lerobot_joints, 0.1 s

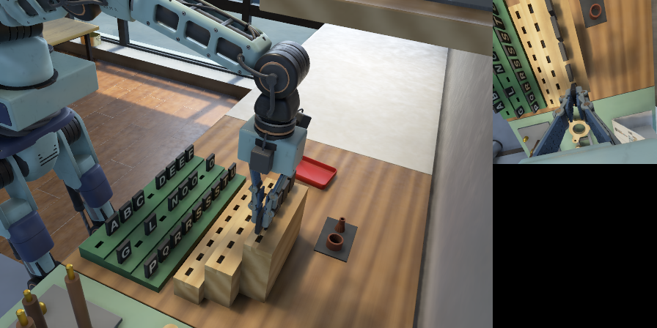R joints 18 64 27 46 -24 75 -88, 699 -94 212, -1 1 -100, 100 0 -1, 8. Torso joints 427. Base. Camera 868 -623 714, -30 76 -58, 91 42 7
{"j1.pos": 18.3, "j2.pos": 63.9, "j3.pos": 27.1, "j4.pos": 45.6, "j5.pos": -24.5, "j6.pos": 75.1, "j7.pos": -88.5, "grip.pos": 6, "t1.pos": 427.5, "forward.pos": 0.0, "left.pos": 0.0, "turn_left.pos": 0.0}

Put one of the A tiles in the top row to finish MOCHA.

{"j1.pos": 18.4, "j2.pos": 64.9, "j3.pos": 26.8, "j4.pos": 46.9, "j5.pos": -24.7, "j6.pos": 72.8, "j7.pos": -88.2, "grip.pos": 0, "t1.pos": 427.5, "forward.pos": 0.0, "left.pos": 0.0, "turn_left.pos": 0.0}
